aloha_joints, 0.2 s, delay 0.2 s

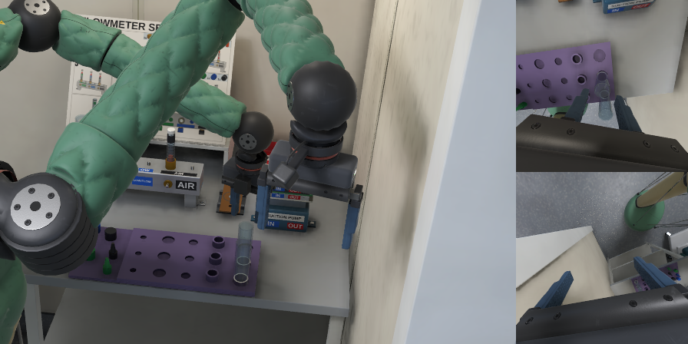R joints 121 14 52 130 49 91 26, 80 -649 565, 0 0 -100, 0 100 0, 110. L joints 102 -17 -112 77 107 -68 80, 632 -422 160, 0 0 -100, -15 -99 0, 47. Torso joints 764. Base. Camera -871 -811 1272, 82 20 -54, 28 -96 7
[1.772, -0.298, -1.962, 1.336, 1.870, -1.185, 1.388, 0.43, 2.110, 0.237, 0.914, 2.271, 0.859, 1.582, 0.452, 1.00, 0.764, 0.000, 0.000, 0.000]

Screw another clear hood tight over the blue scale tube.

[1.699, -0.303, -1.968, 1.310, 1.806, -1.184, 1.392, 0.43, 2.109, 0.236, 0.914, 2.272, 0.859, 1.582, 0.452, 1.00, 0.764, 0.000, 0.000, 0.000]
